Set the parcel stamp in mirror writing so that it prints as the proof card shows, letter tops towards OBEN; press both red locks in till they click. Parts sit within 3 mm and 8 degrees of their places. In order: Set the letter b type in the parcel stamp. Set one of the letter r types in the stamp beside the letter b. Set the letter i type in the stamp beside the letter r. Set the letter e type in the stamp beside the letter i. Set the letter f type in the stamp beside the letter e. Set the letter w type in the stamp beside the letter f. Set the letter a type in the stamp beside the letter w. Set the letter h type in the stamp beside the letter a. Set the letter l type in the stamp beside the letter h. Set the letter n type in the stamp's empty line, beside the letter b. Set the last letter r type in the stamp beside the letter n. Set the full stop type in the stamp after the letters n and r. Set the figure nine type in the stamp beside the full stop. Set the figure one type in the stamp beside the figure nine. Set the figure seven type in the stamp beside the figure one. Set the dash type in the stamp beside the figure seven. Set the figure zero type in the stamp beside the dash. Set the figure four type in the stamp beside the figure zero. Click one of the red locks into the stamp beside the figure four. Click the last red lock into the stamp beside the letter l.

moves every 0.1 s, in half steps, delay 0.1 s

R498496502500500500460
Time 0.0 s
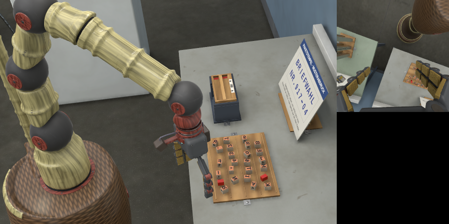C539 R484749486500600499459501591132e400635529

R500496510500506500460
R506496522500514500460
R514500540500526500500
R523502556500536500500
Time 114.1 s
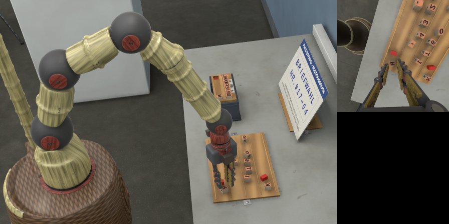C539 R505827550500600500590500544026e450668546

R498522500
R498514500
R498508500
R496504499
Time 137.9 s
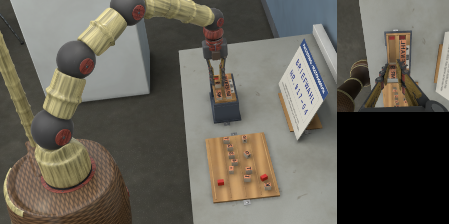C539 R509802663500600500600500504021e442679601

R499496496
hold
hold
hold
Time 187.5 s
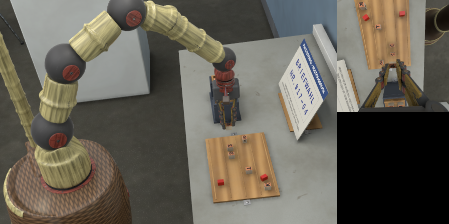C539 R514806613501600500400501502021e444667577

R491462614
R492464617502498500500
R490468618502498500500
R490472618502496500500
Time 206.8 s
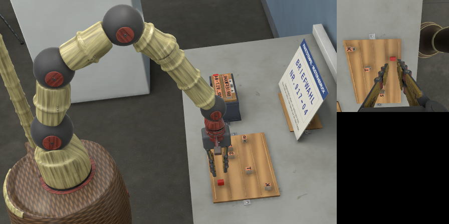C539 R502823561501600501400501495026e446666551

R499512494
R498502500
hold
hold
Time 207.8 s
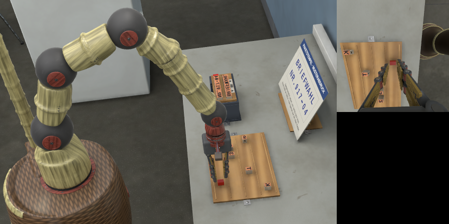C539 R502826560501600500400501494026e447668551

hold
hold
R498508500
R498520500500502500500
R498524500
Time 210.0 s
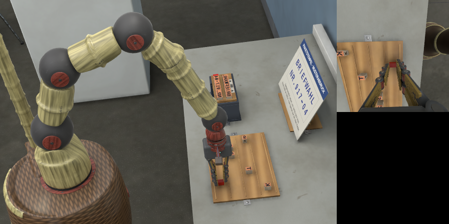C539 R502832560501600500400501495021e450671552

R500450512
R501440527
R507438557
R511440584
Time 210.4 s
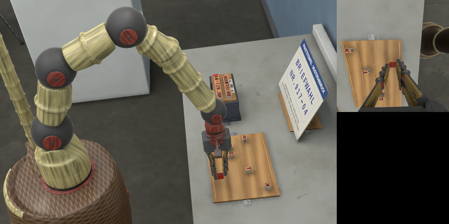C539 R502822564501600500400501495021e444665554

R515446607
R514450619
R513454625
R513458627
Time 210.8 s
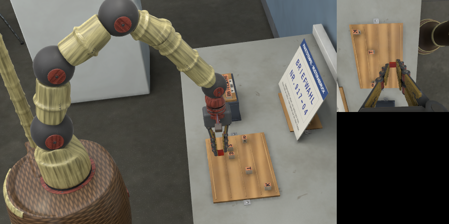C539 R505811586501600499400501495021e440662565

R515462628
R516466628
R516468628
R516472628
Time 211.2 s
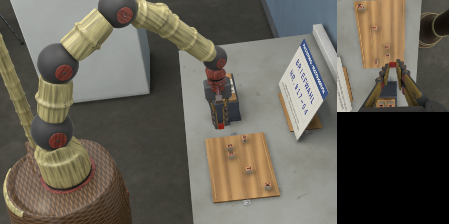C539 R508804612501600499400501495021e440665577

R516474628
R516476630
R516478630
R518480630
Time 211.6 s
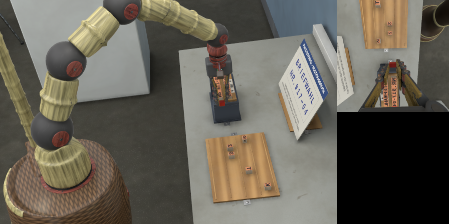C539 R512800639501600499400501495021e442671590

R518484630502502500500
R516488628
R514496619
R513500607
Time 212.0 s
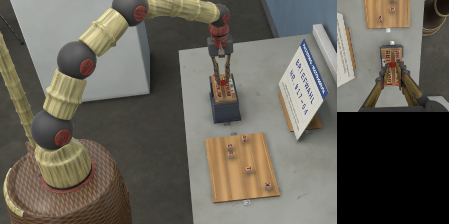C539 R515797666500600499400500496021e445684604

R510506588
R508510571
R506514548
R504516531
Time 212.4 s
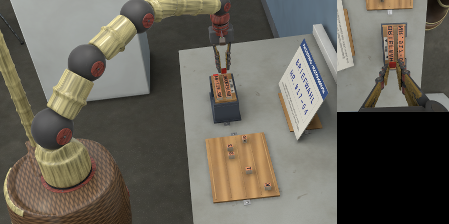C539 R517799684500600499400500496021e447697613

R501514515
R499510504502500498500
R498502498
hold
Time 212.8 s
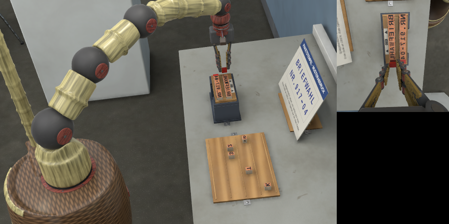C539 R518802688501600500400501496021e448700614

hold
hold
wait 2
R499496494
hold
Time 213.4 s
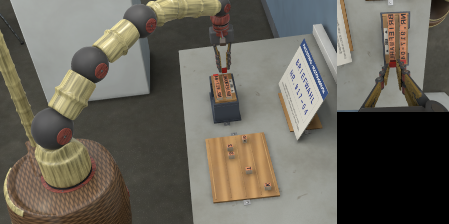C539 R518803688501600500400501496021e448700614

hold
hold
R495504495
R495514495
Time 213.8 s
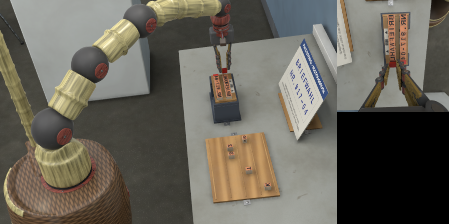C539 R518803687501600500400501496021e448700614

R495524495
R498522498
R498518498
R500510498
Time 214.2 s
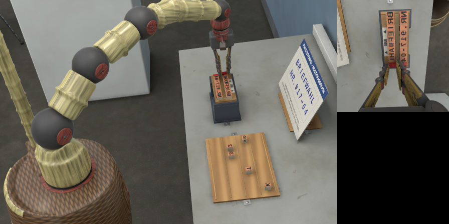C539 R518808687501600500400501496021e448702615

hold
hold
R499504496
R499510496
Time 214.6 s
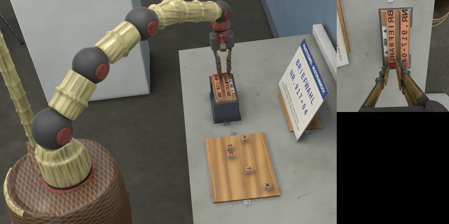C539 R518809687501600500400501496021e448703615

R499514496
R499520496
hold
hold
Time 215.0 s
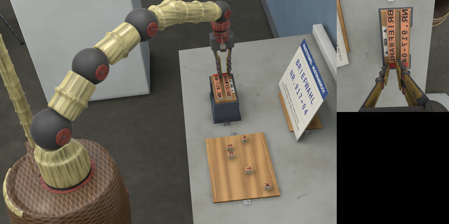C539 R518809687501600500400501496021e449704615

hold
R497506495
R497496495
R497492495
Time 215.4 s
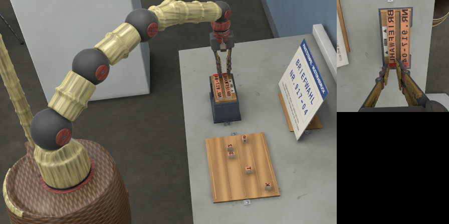C539 R518809687501600500400501496021e449704615

hold
hold
hold
R497492495500500500510
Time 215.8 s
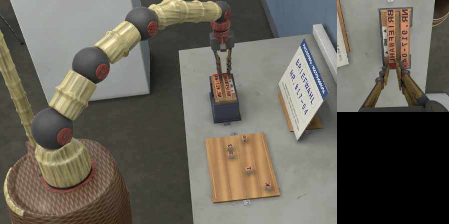C539 R518809687501600500400501496021e448702615

R499492496500500500505
hold
hold
hold
R496494497
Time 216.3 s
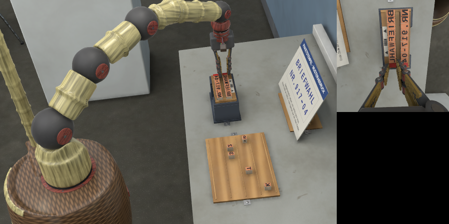C539 R518808687501600500400501496026e448702615

R496494497
R498484498
R498468498
R498450498
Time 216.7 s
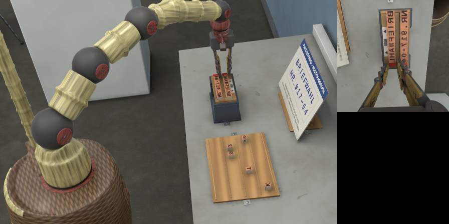C539 R518807687501600500400501496026e448701615

R497442495
R499458496
hold
hold
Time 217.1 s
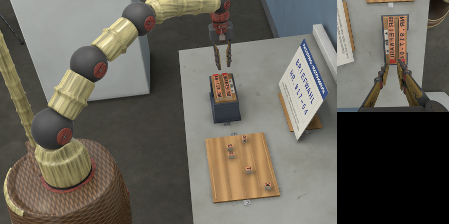C539 R518798687501600500400501496026e447697614

R498498498
hold
hold
hold
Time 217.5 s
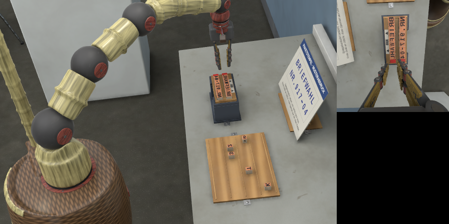C539 R518798687501600500400501496026e447697614

R497494495
hold
hold
hold
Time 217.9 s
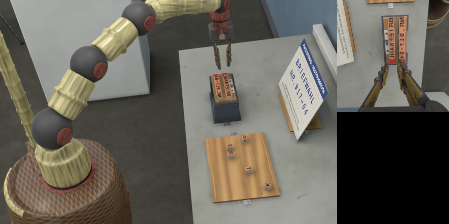C539 R518798687501600500400501496026e447697614

R493476493500500500540
R488454487500500500540
R478432477500500500540
R466428464500500500540
R453430451500500500540
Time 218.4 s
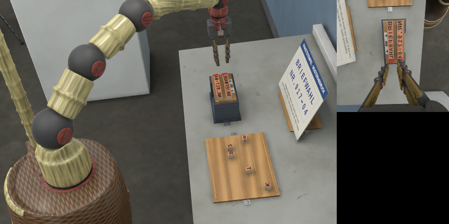C539 R515790684501600500400501496029e443686610

R444432444500500500540
R439440438500500502540
R440446436
R447456442
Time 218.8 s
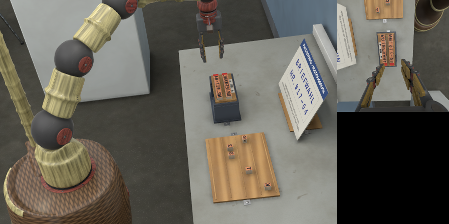C539 R504777673501600501400501496062e433668599

R455466452
R468476467
R476486477
R488490487
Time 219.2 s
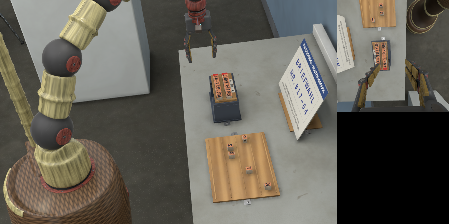C539 R495771665501600501400501496080e428661593

Re505496507
hold
hold
hold
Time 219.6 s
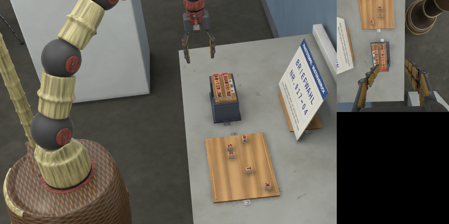C539 R495771664501600500400501496080e427660593

hold
hold
R500498498
hold
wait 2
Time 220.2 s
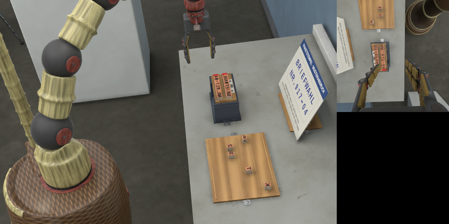C539 R495771664500600500400500496080e428660593

hold
hold
hold
hold
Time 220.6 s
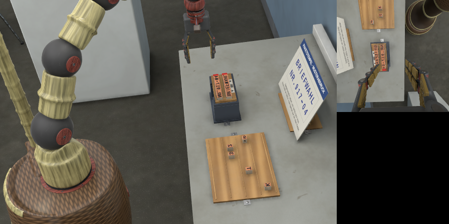C539 R495771664500600500400500496080e428660593

hold
hold
hold
hold
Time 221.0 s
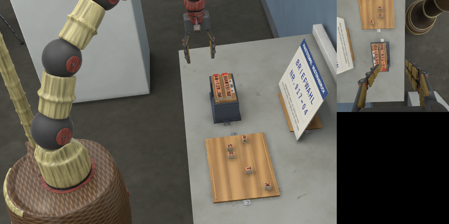C539 R495771664500600500400500496080e428660593

done
